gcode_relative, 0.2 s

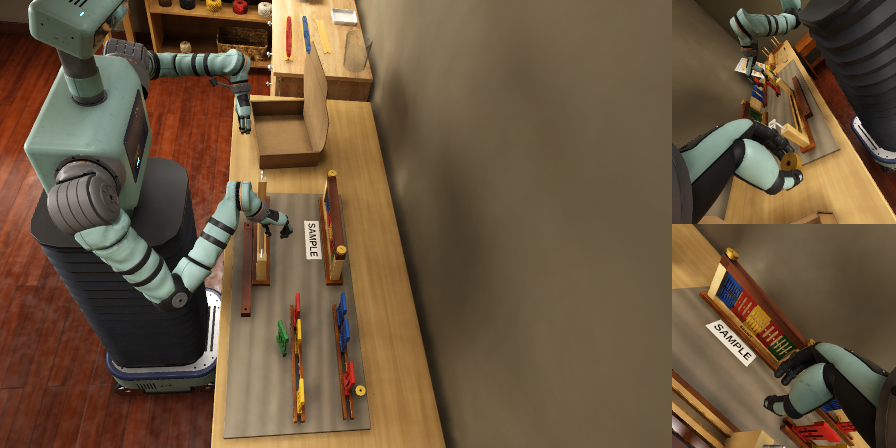R 403 -58 995, 0 0 -100, 100 0 0, 24, tips 13 21 105, 20 58 105, 5 57 105. L 298 352 1030, 0 0 -100, -35 94 0, 20, tips 13 -23 104, 20 -55 105, 6 -56 105. Base. Camera 353 -841 2058, 17 60 -78, 99 -9 14

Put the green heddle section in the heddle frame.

T1 G91 G1 X2.1 Y-32.6 Z-0.5 A0.0 B0.0 C2.3 S24.1
T2 G91 G1 X0.0 Y0.0 Z0.0 A0.0 B0.0 C0.0 S5.0
